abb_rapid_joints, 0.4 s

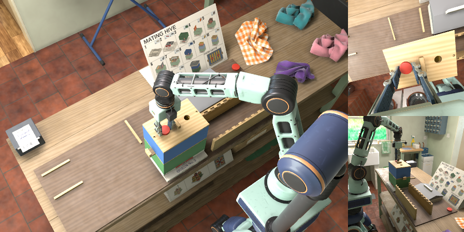R joints -15 20 23 91 -8 70 39, 437 270 1141, 0 1 -100, 1 -100 -1, 38. Torso joints 404. Base. Camera -150 660 2403, 41 -30 -86, -57 -82 2
MoveAbsJ [-15.2,19.8,23.1,91.5,-7.7,70.2,39.2], vmax, fine, tool0;
g_MoveTo 38.0;
Set_torso [403.6];
Set_base [0.0,0.0,0.0];

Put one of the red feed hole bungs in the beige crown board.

MoveAbsJ [-15.3,19.9,23.1,91.4,-7.7,70.2,39.2], vmax, fine, tool0;
g_MoveTo 53.0;
Set_base [0.0,0.2,0.0];
